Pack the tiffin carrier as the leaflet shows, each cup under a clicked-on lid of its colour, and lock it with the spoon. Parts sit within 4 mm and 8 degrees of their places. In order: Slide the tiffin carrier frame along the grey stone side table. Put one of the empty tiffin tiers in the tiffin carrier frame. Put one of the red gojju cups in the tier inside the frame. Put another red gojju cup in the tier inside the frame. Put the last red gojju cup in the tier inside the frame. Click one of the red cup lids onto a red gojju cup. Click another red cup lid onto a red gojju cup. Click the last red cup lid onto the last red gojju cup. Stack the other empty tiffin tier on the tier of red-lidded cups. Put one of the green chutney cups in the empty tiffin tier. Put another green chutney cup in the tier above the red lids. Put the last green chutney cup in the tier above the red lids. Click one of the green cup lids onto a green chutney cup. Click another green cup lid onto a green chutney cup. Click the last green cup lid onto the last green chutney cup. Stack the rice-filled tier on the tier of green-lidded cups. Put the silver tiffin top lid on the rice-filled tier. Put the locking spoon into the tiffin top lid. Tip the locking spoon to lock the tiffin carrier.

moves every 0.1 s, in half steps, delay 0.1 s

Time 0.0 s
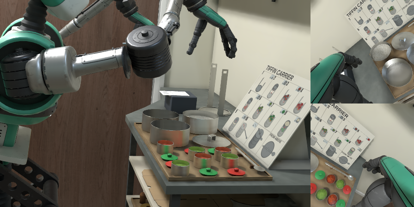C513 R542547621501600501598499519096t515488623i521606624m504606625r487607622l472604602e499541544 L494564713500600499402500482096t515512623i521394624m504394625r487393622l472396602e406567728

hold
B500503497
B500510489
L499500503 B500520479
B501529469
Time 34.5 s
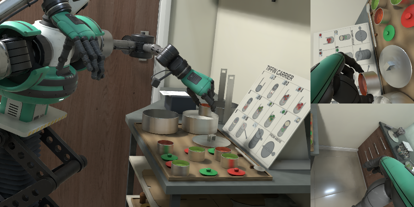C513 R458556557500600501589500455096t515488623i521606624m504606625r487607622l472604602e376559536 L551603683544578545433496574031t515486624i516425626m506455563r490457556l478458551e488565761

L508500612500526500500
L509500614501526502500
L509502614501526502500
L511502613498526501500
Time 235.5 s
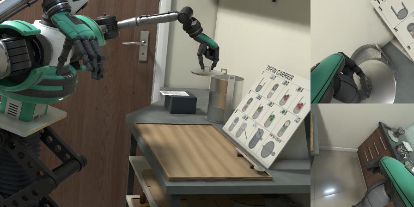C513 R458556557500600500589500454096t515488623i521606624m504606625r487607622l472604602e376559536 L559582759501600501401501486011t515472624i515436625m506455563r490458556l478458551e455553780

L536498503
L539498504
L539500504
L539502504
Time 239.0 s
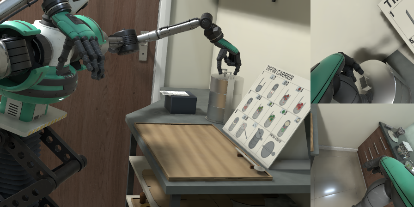C513 R458556557500600500589500454096t515488623i521606624m504606625r487607622l472604602e376559536 L579585761501600502401502487029t515483624i515423626m506456574r490460566l479461560e475564771

L490454499
L459456496
L429472487t500497500i500503500
L425490464500498500500t500491500i500509500
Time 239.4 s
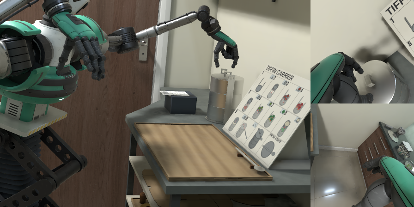C513 R459557557500600500589500455096t515488623i521606624m504606625r487607622l472604602e376559536 L574578761502600502401502487031t515485624i515421626m506456574r490460566l479461560e473563772

L439508436500498500500t500488500i500513500
L472524413t500492500i500508500
L503534400503498501500t501495499i501506498l500500499
L518540394t500501500i500503500l500499500
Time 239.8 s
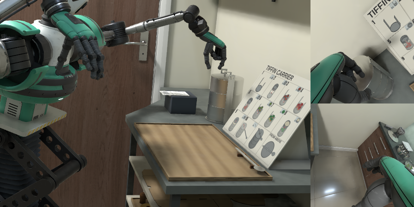C513 R458556557500600500589500454096t515488623i521606624m504606625r487607622l472604602e376559536 L564580746502600503401503485015t515474624i515432626m507456574r490460566l479461560e464558777

L518538394503498501500t500498500l500499500
L516536397l500500501e563538460
L516536397502498499500t500497500i500504499e561534454
L515536395503498498500t501489498i502512497m500500498r500499498l500500498e562534447
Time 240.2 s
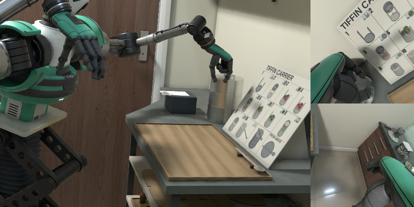C513 R458557557500600500589500455096t515488623i521606624m504606625r487607622l472604602e376559535 L567588724502600505401503484012t515472624i515435626m507456574r490460566l479461560e477567770

L517536394504498500500t500499501i500499500m500500501r499500500l500500499e561534441
L518536396503498501500i500496501r500500501
L518536396502496499500t499505501l500500501
L516536397
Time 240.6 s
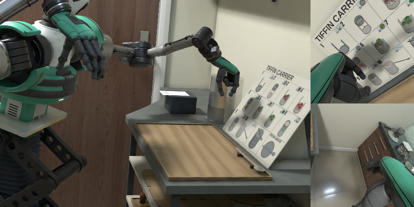C513 R458556557500600500589500454096t515488623i521606624m504606625r487607622l472604602e376559535 L571596701502600507402503482009t515470625i516436625m507456574r490460566l479461559e490574757

L515536395503498498500
L516536397504498500500
L518534396503498498500
L518536396502498499500e531508412
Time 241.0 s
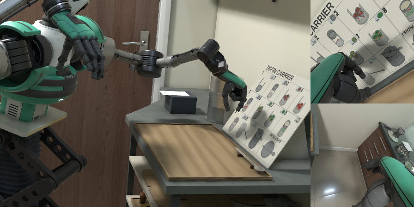C513 R458556557500600500589500454096t515488623i521606624m504606625r487607622l472604602e376559535 L574604678502599510402504480011t515472624i516435626m507456575r490460566l478461559e500579739

L515536395502498499500e524502408
L515534395503498498500
L515536395503498498500
L518538396
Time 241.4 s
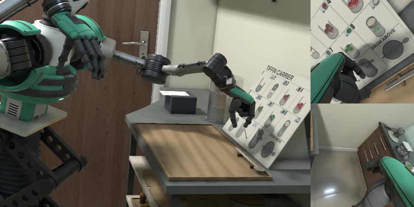C513 R458556557500600500589500455096t515488623i521606624m504606625r487607622l472604602e376558536 L578611656502599512402505479011t515472624i516435626m507456575r490460566l478461559e506581719

L519536398501498497500
L515532404501498497500
L513530413502498499500
L510524432
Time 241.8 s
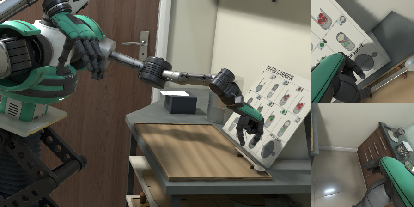C513 R458556557500600500589500454096t515488623i521606624m504606625r487607622l472604602e376559536 L581619634502599514403506477011t515472624i516435626m507456575r490460566l478461559e505579695

L506516453e483476436
L505508476e491484468
Le498494492
L501500502499500498500
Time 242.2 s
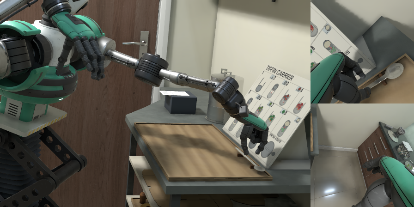C513 R458557557500600500589500454096t515488623i521606624m504606625r487607622l472604602e376559536 L582622626503599515403506477011t515472624i516435626m507456575r490460566l478461559e502575679

hold
hold
L499514498500502500500
L498528497e499502498
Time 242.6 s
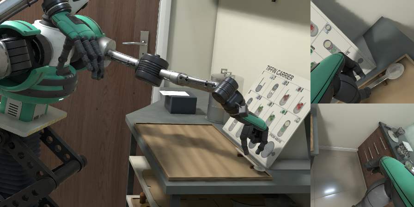C513 R458556557500600500589500455096t515488623i521606624m504606625r487607622l472604602e376559536 L583622626504599514403507477011t515472624i516435626m507456575r490460566l478461559e502575680

L499532498500502500500e499500498
L500522500t500497500i500503500e502500499
L500516500t500494500i500505500e499502498
L500508500i500505500e499500498
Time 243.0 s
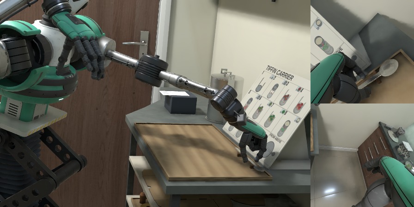C513 R458557557500600500589500454096t515488623i521606624m504606625r487607622l472604602e376559536 L582628625504599515403507478009t515470624i516437626m507456575r490460566l478461559e502575680

L500504500t500495500i500506500e500498500
Lt500496500i500506500
Lt500495500i501506500
Lt500499499i500503499
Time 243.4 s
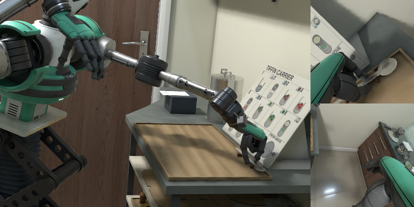C513 R458556557500600500589500454096t515488623i521606624m504606625r487607622l472604602e376559536 L582629625504599514403507478001t515465625i516443626m507456575r490460566l478461559e502575679

Lt501495498i501506497m500500498r500500499l501500499
Lt501490497i502510496m500500497r500500497l501500497
Lt501489497m500500497
Lm500500497r500500497
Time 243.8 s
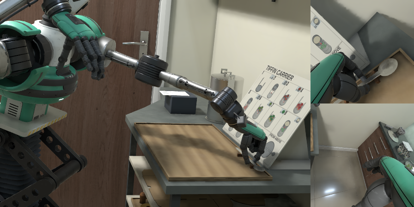C513 R458556557500600500589500454096t515488623i521606624m504606625r487607622l472604602e376559536 L582629625504599514403507478000t515465624i516444625m507456572r490460564l479461558e502575679

Lm500500497r500500497l500500498
Lm500500497l500500498
L497486504m500500497r500500497l500500498
L496464509m500500497r500500497l500499498
L493452524
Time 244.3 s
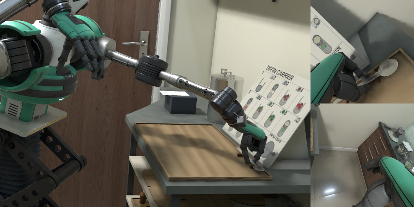C513 R458557557500600500589500455096t515488623i521606624m504606625r487607622l472604602e376559536 L582628625504599515403507478000t515464624i516444625m507456568r491460561l479461555e502575680

L487452546m500500497r500499497l500499498
L485460554
L485470547
L491480528m500499498r499499499l500499499
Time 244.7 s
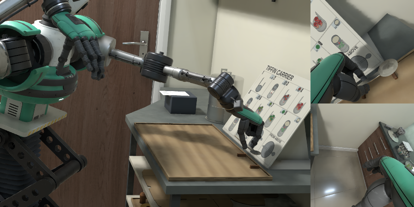C513 R458556557500600501589500455096t515488623i521606624m504606625r487607622l472604602e376559536 L580619634504599514403507478000t515464624i517444625m507456565r491459557l479459552e507574694

L495490512
hold
L500500500t502490497m500500499r500498499l500500499
hold
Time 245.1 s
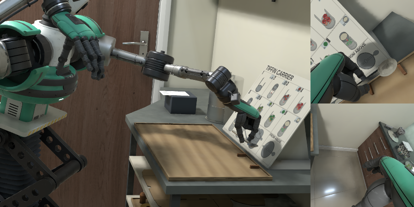C513 R458556557500600501589500454096t515488623i521606624m504606625r487607622l472604602e376559536 L579616637504599514403507478000t515464624i517444625m507455563r490459557l478458552e507574699

L502494515
L502482540
L503472567503502501500e507490565
L505464587e504486580
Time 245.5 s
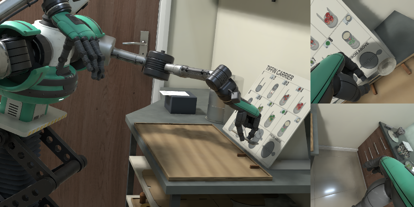C513 R458557557500600501589500455096t515488623i521606624m504606625r487607622l472604602e376559536 L579615641504599514403507478000t515464624i517444625m507455563r490457556l478458551e508574703

L507460595503502501500e499486585
L506458597e494486584
L506460597503502501500e488486580
L506458597503504501500
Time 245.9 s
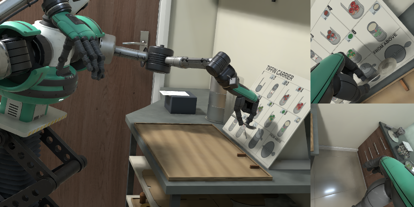C513 R458557557500600501589500455096t515488623i521606624m504606625r487607622l472604602e376559535 L580607661504599516402507480000t515464624i517444625m507455563r490457556l478458551e508571720

L506458597
L506460597503502501500
L506460597503502501500
L505460596503502501500
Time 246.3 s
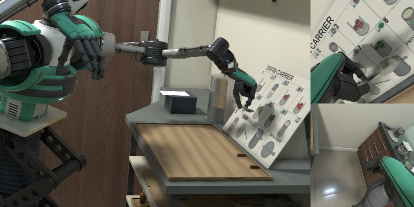C513 R458556557500600500589500455096t515488623i521606624m504606625r487607622l472604602e376559536 L582598682504598518402507482000t515464624i517444626m507455563r490457556l478458551e504568736

L505460591e475480553
L504464585501502502500
L503470571
L503478551
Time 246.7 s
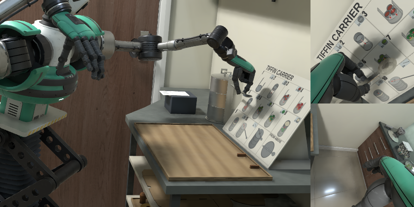C513 R458556557500600500589500455096t515488623i521606624m504606625r487607622l472604602e376559536 L583590702504598519402507484000t515464624i517444626m507455563r490457556l478458551e498565748

L503484530502500499500
L501492513
hold
hold
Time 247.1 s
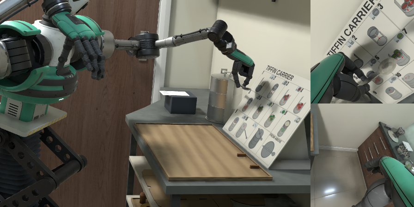C513 R458556557500600500589500454096t515488623i521606624m504606625r487607622l472604602e376559536 L584587709504598520401507484000t515464624i517444626m507455563r490457556l478458551e496564752

L500500504500504500500
L500500509500508500500
L499498514498506501500
L496498518
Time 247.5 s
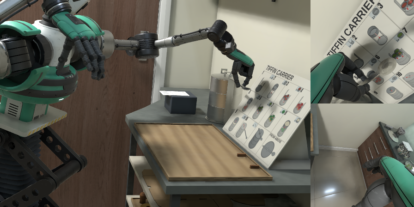C513 R458556557500600500589500455096t515488623i521606624m504606625r487607622l472604602e376559536 L584587710504598520401507487000t515464624i517444626m507455563r490457556l478458551e495564753

L497500520
L499500519
L498498513
L498498505
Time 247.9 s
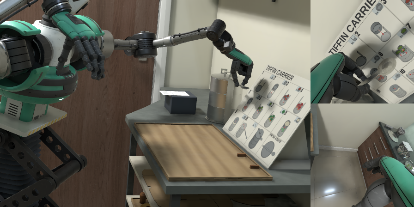C513 R458556557500600500589500455096t515488623i521606624m504606625r487607622l472604602e376559536 L584587714504598519401506488000t515464624i517444626m507455563r490457556l478458551e493564755

hold
hold
L499500514
L497500531
